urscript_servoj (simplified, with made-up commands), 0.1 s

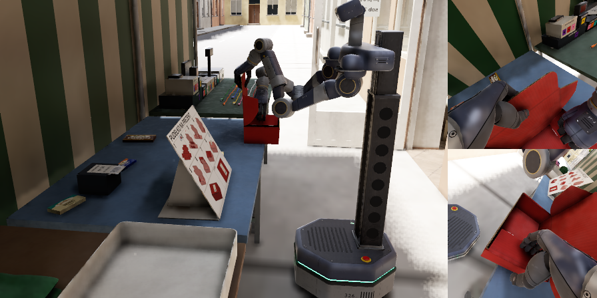R joints 46 58 -61 98 81 -97 -43, 439 -148 880, -1 -10 -99, 9 99 -10, 57, tips 15 11 125, 21 83 125, 4 83 125, -12 83 122, -28 85 109. L joints -16 70 -12 83 16 -112 30, 537 -45 1058, -8 -26 -96, -98 19 3, 0, tips 17 -42 123, 21 -54 126, 4 -51 124, -12 -49 122, -27 -48 109. Torso joints 491. Base. Camera 412 1985 1398, 11 -94 -31, -99 -11 -1
right: servoj([0.7998, 1.0173, -1.0634, 1.7022, 1.4204, -1.6875, -0.7492])
right: rq_move(103)
right: set_thumb([0.015, 0.011, 0.125])
right: set_index([0.021, 0.083, 0.125])
right: set_middle([0.004, 0.083, 0.125])
right: set_ring([-0.012, 0.083, 0.122])
right: set_little([-0.028, 0.085, 0.109])
left: servoj([-0.2856, 1.2145, -0.2008, 1.4433, 0.2876, -1.9527, 0.5286])
left: rq_move(255)
left: set_thumb([0.017, -0.042, 0.123])
left: set_index([0.021, -0.054, 0.126])
left: set_middle([0.004, -0.051, 0.124])
left: set_ring([-0.012, -0.049, 0.122])
left: set_little([-0.027, -0.048, 0.109])
set_torso([0.491])
set_base([0.000, 0.000, 0.0000])

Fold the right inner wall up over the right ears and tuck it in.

right: servoj([0.8007, 1.0170, -1.0633, 1.7011, 1.4200, -1.6878, -0.7499])
right: rq_move(102)
right: set_ring([-0.013, 0.083, 0.122])
right: set_little([-0.028, 0.086, 0.109])
left: servoj([-0.2851, 1.1999, -0.2028, 1.4409, 0.2870, -1.9505, 0.5271])
left: set_thumb([0.008, -0.068, 0.109])
left: set_index([0.019, -0.033, 0.116])
left: set_middle([0.004, -0.044, 0.120])
left: set_ring([-0.012, -0.046, 0.121])
set_base([0.000, 0.000, -0.0004])
